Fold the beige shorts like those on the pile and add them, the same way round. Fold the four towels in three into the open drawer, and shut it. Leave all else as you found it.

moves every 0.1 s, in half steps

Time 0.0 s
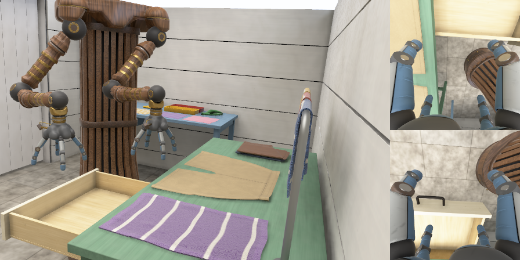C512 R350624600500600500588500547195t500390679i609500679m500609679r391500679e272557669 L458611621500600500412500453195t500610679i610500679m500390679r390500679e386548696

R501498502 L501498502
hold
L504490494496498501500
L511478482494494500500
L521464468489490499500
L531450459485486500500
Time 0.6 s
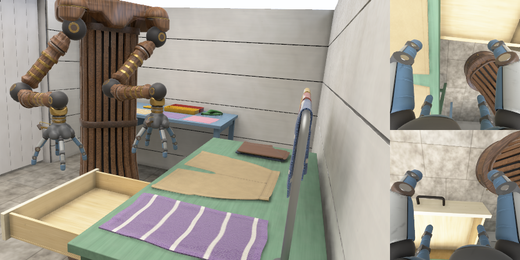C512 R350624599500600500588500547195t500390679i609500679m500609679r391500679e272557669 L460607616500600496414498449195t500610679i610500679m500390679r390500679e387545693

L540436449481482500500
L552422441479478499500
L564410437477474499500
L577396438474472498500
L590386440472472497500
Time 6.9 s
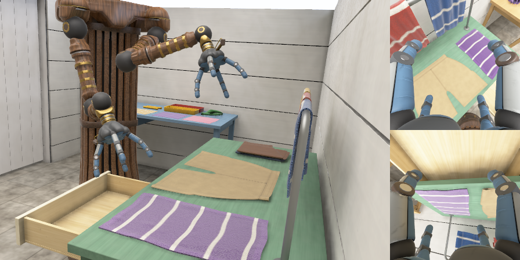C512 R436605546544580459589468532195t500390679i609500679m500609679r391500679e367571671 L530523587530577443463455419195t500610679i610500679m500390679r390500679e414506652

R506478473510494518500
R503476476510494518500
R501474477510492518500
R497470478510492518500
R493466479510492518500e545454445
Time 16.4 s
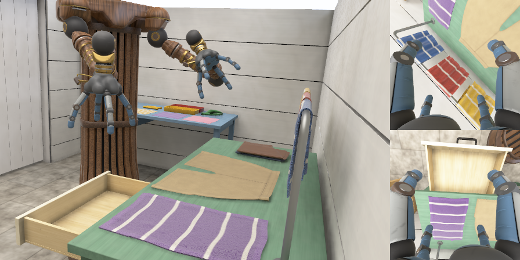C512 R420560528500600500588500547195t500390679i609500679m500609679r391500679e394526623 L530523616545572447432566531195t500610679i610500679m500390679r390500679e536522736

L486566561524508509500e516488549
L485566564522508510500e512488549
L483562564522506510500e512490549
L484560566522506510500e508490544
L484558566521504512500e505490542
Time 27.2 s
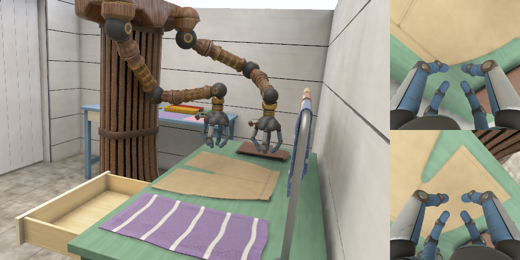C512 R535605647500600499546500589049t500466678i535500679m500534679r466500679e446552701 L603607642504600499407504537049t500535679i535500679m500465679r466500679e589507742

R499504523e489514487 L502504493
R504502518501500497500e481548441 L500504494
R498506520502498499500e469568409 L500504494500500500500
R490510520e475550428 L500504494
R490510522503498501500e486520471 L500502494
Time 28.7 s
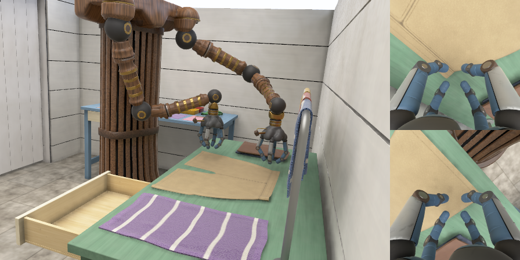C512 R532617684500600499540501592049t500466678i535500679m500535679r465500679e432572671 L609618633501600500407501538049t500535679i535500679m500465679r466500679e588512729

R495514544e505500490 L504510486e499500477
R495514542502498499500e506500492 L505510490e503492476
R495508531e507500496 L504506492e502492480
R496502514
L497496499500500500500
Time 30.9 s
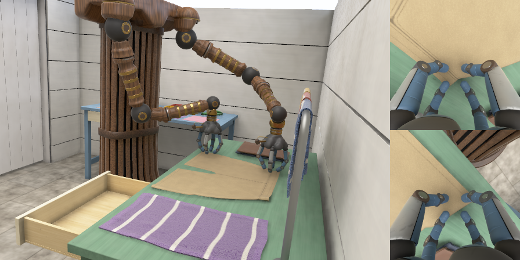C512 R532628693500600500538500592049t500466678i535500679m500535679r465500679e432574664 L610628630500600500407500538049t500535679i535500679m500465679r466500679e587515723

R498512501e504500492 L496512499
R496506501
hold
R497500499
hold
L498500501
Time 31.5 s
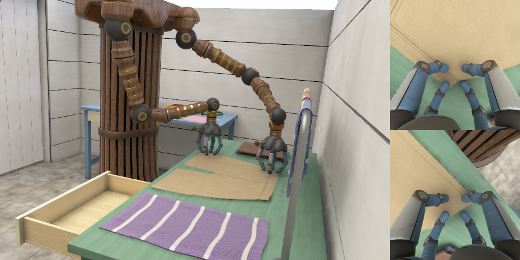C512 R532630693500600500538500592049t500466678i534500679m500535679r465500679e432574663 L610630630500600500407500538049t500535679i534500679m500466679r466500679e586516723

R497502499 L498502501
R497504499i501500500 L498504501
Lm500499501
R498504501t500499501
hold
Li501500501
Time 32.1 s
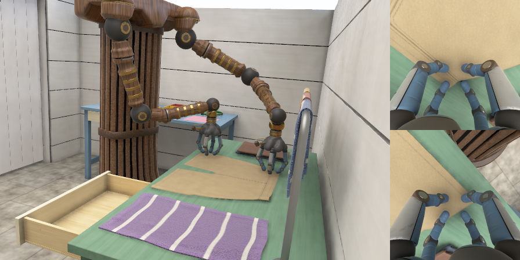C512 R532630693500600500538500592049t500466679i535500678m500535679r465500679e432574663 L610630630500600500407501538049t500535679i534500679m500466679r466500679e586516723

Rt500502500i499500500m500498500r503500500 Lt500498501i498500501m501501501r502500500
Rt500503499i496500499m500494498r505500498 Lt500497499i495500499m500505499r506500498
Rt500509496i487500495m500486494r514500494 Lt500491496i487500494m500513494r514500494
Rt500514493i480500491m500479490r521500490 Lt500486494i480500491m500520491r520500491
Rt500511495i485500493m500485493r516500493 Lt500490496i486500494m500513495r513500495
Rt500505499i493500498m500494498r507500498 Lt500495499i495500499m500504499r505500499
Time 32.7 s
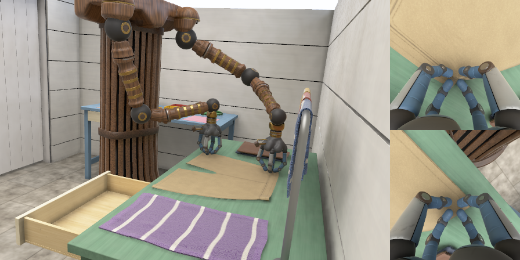C512 R532631693500600500538500592018t500478673i518500671m500516671r483500671e432574663 L610631630500600500407500538022t500524675i518500672m500482672r483500672e586517722

Rt500504499i494500498m500494498r506500498 Lt500495498i495500498m500505498r505500498
Rm500496499r504500499 Lt500497500i498500500m500502500r503500500
Rt500506498i494500497m500494498r506500498 Lt500492497i491500496m500510496r510500495
R497498499t500490506i513500508m500514508r486500508 Lm500507497
Rt500495503i505500504m500505504r495501504 Lt500496499i495500499m500505499r506500498
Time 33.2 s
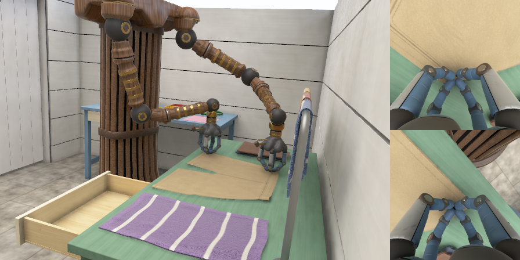C512 R532631693500600500538500592011t500482673i514500671m500513671r486499671e432574663 L610631630500600500407500538010t500518673i512500670m500488671r488500671e586517722

Rt500491506i513500508m500514508r486501508 Lt500500501i501500502m500499502r501500501
Rt500502500i498500500m500498500r502500500 Lt500497500i498500500m500503499r504500499
Rt500509496i488500494m500488494r513500494
Rt500515492i479500488m500478487r522500488 Lt500498500i499500500m500503500r503500499
Rt500510495i485500492m500484492r516500492 Lt500500501i502500502m500500502r500500501
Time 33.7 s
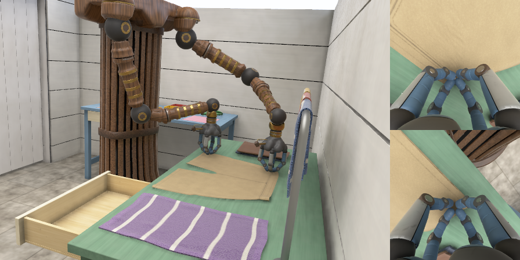C512 R532631693500600500538500592008t500484673i512499671m500512672r489500672e432574663 L610631630500600500407500538010t500517675i511500672m500487672r488500673e586517722

Rt500509495i487501492m500486492r513500492 Lt500496498i496500499m500505498r506500497
Rt500507496i489501494 Lt500494497i494500497m500507496r508500496
Rt500511494i484501490m500482489r516501489 L496498499t500488493i485500491m500516490r517500490
Rt500512493i483501488m500481487r517501488 Lt500487493i485500490m500517489r518500489
Rr518501488 Lt500485491i482499487m500519486r521500485
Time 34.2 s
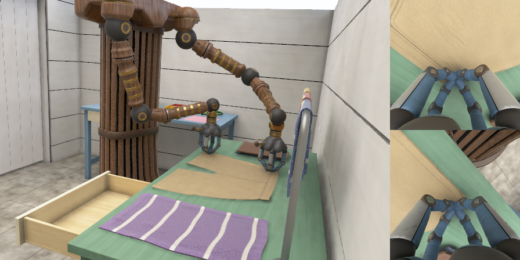C512 R532630693500600500538500592003t500487673i509498671m500510671r491499671e432574663 L609631630500600500407500538005t500515674i509501671m500490672r489500673e586517722

Rt500512493i482502488m500481487 Lt500485491i481499487m500520486r522500484
Lt500485491
Rm499480487 Lm500521486
Rt500513492r518501487 Li481499487r523501484
Rr519501487
Ri482502487m500479486 Lt500485490m500521485
Lt500484490i480499486
hold
Ri481502487
Lr524501483
hold
Rt500514492
R496498499 L498494501m500522485
R495492497r520501486 L497488499
R497486497t500514491i480501486m500478485 L497482497
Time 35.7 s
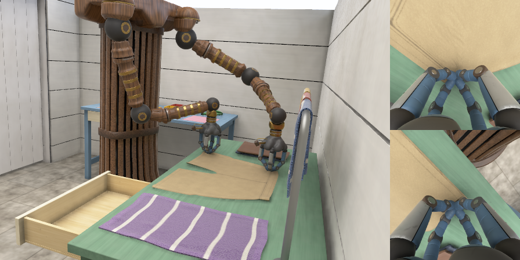C512 R531629692500600500538500592003t500487674i509499672m500510672r492499672e432574663 L609629630500600500407500538004t500514675i508502672m500491673r489500674e586516723

R497480497 L496478495
R497478497t500514491 L496478495
R497478497r521501485 L497478497
R495480497t500496505i507501507m500506506r493501507 L497478497
R495482497 L497480497
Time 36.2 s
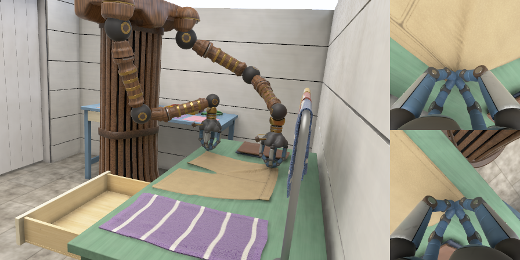C512 R531624692500600500538500592007t500485677i511499675m500512676r490499675e432574663 L609624629500600500407500538004t500514675i508502672m500491673r489500674e587514723

R497488497t500497504i505501506m500504505r495501506 L497486497
R497492499t500503501i499501502m500499502r501501502
Rt500505500i496501500m500496500r504500500
Rt500505500i495501500m500495500r506500500
Rt500505500i495500500m500495500r506500500
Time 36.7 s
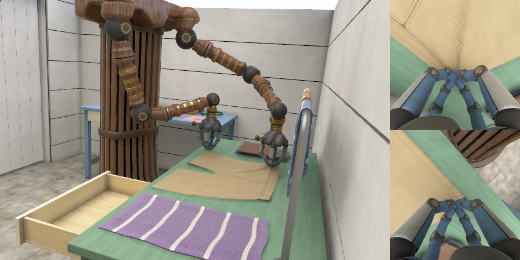C512 R531623691500600500538500592006t500487679i512500680m500513680r488500680e433574663 L609623629500600500407500538004t500514675i508502672m500491673r489500674e587513723

Rt500506499i497500500m500495500r503500500
Rt500495503i506500503m500505503r494500503
Rt500471508i551500510m500531508r451500510
Rt500434507i593500501m500572506r399500498
Rt500422500i614500482m500588497r386500482
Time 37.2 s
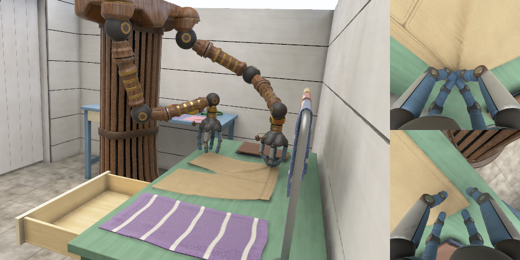C512 R531623691500600500538500592089t500445689i571500690m501554690r427500690e433574663 L609623629500600500407500538004t500514675i508502672m500491673r489500674e587513723

Rt500440494i586500474r413500473
Rt500464492i553500473
Rt500480494i523500484m500517494r481500487
Rt500488496i511500491r487500490
Rt500493498i505500495
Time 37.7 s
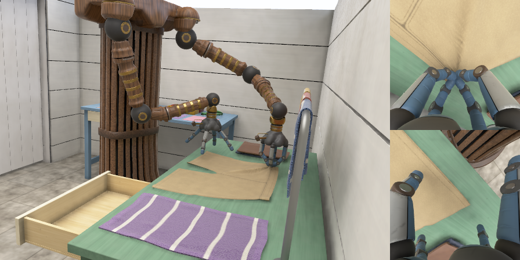C512 R531623691500600500538500592195t500391679i642500661m500609680r357500661e433574663 L609623629500600500407500538004t500514675i508502672m500491673r489500674e587513723

R498498501500502500500t500510499m500497499
R498498501500506500500t500515500m500490500
R498498501500510500500t500513499m500489499
R500498500500512500500t500507499m500489499
R500498500500514500500t500504500m500489500
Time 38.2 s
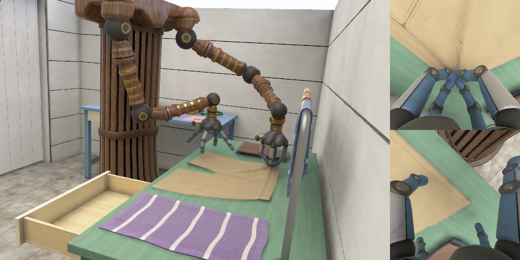C512 R531623692500600500544500590172t500405679i641500662m500597679r354500658e433574663 L609623629500600500407500538004t500514675i508502672m500491673r489500674e587513723

R500500500500514500500t500504500m500488500
R500500500499514498500t500505500m500488500
R500498500499516498500t500506500m500488500
R500498500500518500500t500507500m500488500
R500498500500518500500t500508500m500488500
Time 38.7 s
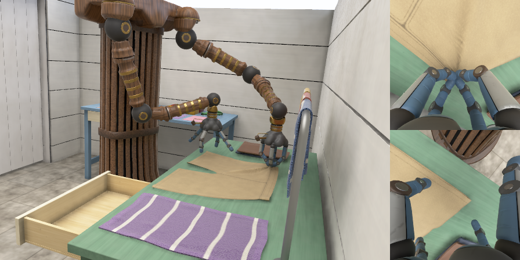C512 R532623692500600500557500582147t500413679i641500662m500580679r354500658e433574664 L609623629500600500407500538004t500514675i508502672m500491673r489500674e587513723

R501498502500518500500t500508500m500488500
R501498502500520500500t500508500m500488500
R501500502500520500500t500508500m500488500
R500500500500520500500t500508500m500488500
R500498500502520499500t500508500m500488500
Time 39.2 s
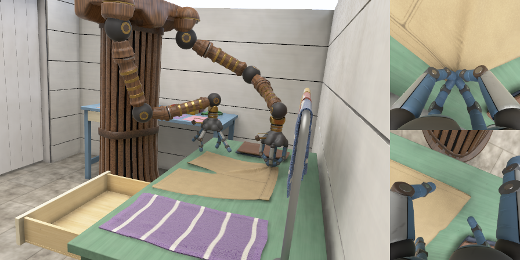C512 R533623692500600500573500568114t500427679i641500662m500561679r354500658e434573665 L609623629500600500407500538004t500514675i508502672m500491673r489500674e587513723

R501498502502522499500t500510500m500488500
R501498502500522500500t500512500m500488500e508498499
R501498502500522500500t500512500m500488500
R502500499500522500500t500512500m500488500
R503498501499522498500t500512500m500495500
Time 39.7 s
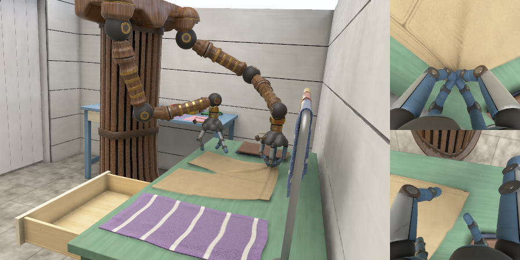C512 R534623692500600500586500551080t500444679i641500662m500544679r354500658e435573665 L609623629500600500407500538004t500514675i508502672m500491673r489500674e587513723

R501498502499524498500t500512500m500495500
R500498500500524500500t500512500m500497500
R502500499500524500500t500502499m500496499
R503500501500524500500t500508497i503500497m500485495r503500502
R501498502500522500500t500504500i505500495m500499500r500499500
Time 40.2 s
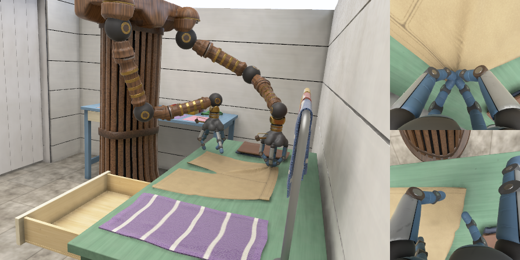C512 R535623693500600500595500530057t500457677i640500663m500534677r356500659e436572667 L609623629500600500407500538004t500514675i508502672m500491673r489500674e587513723

R501498502500522500500t500506499i504500496m500494498r501500500
R501498502500522500500t500497502i506500494m500507503r498500498
R503498501500524500500t500499500m500504501
R502498499499524498500t500500501i505500496m500505502
R500498500499522498500
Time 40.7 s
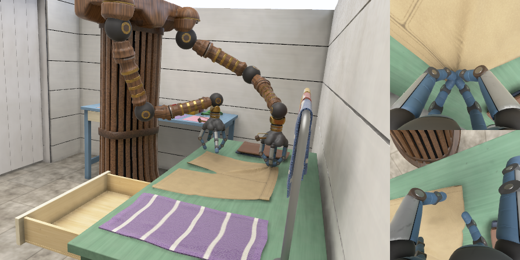C512 R536623693500600500599500510060t500459678i640500663m500538679r354500658e436572668 L609623629500600500407500538004t500514675i508502672m500491673r489500674e587513723

R500500500500520500500i505500496
R501500502500520500500i504500496
R501498502500522500500e510498497
R501498502500522500500
R502498499502520499500i504500496
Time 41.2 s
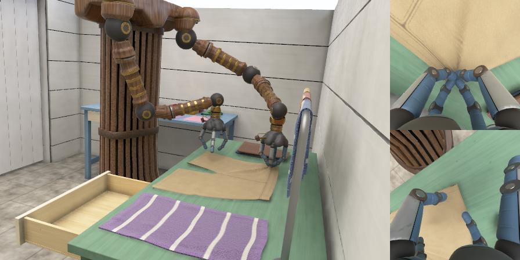C512 R537623693500600500599500488059t500460679i642500661m500539679r354500658e437572668 L609623629500600500407500538004t500514675i508502672m500491673r489500674e587513723

R500498500502518499500i503500497
R500498500500518500500
R501500502500518500500
R501500502499516498500i503500497
R500498500499516498500
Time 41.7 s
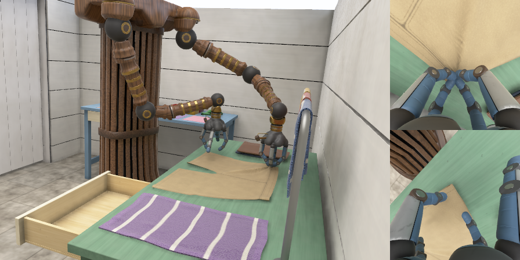C512 R538623694500600500596500472059t500460679i641500662m500539679r354500658e438571669 L609623629500600500407500538004t500514675i508502672m500491673r489500674e587513723

R500498500500514500500i503500497
R500498500500514500500i503500497
R498498501500512500500i503500497
R498498501500512500500i506500494
R498498501500510500500
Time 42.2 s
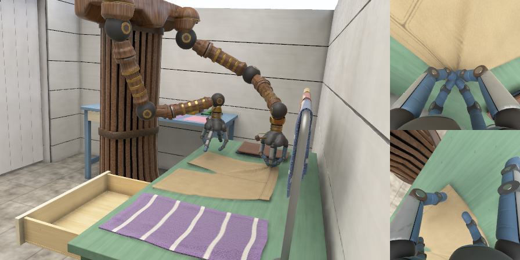C512 R538623694500600500591500460059t500460679i639500663m500539679r354500658e438571670 L609623629500600500407500538004t500514675i508502672m500491673r489500674e587513723

hold
hold
R499504498500502500500
R501508497500504500500
R501512497500504500500
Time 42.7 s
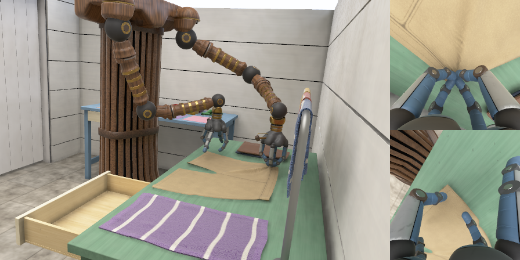C512 R539624693500600500590500457059t500460679i640500663m500539679r354500658e438571670 L609623629500600500407500538004t500514675i508502672m500491673r489500674e587513723

R501514496499506498500
R501514496499506498500
R501514496500506500500
R501514496500506500500
R501514497502506499500
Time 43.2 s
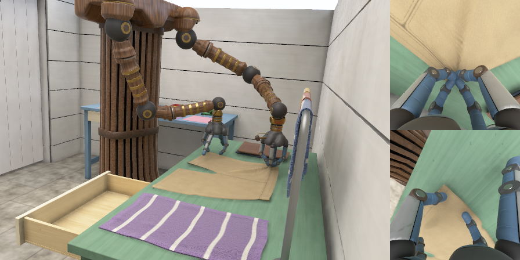C512 R540629692500600500588500452059t500460679i640500663m500539679r354500658e438571670 L609623629500600500407500538004t500514675i508502672m500491673r489500674e587513723

R499514498502506499500
R499510498
R499504498499502498500
Rm499501500
Rm499502500
Rm499503501
Rt500502500m499500501
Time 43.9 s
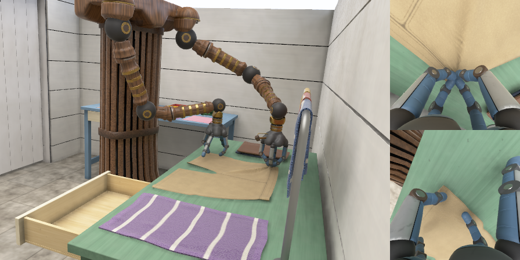C512 R540630692500600500586500449059t500460679i640500663m500539678r354500658e438571669 L609623629500600500407500538004t500514675i508502672m500491673r489500674e587513723

Rt500505498i505500496m499494498r501500501
R499500498t500512496i502500498m499484494r506500505
R501500497t500519491i498500502m500473487r508500506
R501498497t500521490i494500505m500469484r508500506
R501498497t500516492i493500505r508500506
